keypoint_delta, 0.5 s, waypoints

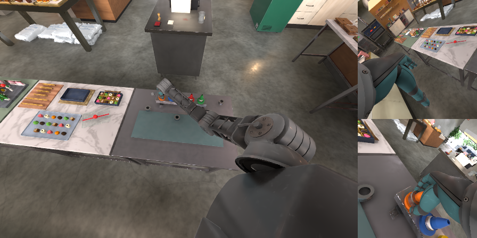R -138 738 606, 1 100 0, -37 0 93, 48, tips 15 14 124, 24 78 125, 7 78 126, -10 41 62. L -487 381 -119, 0 100 0, 86 0 -50, 96, tips 15 12 123, 21 -106 124, 4 -106 125, -13 -107 122. Base. Head -60 62. Camera 818, 0 88 47, 100 0 0

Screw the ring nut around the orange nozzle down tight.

R500499501540501546459501455t500500500i499501500m500499500r500500505 L500500500 B500500500 E500500
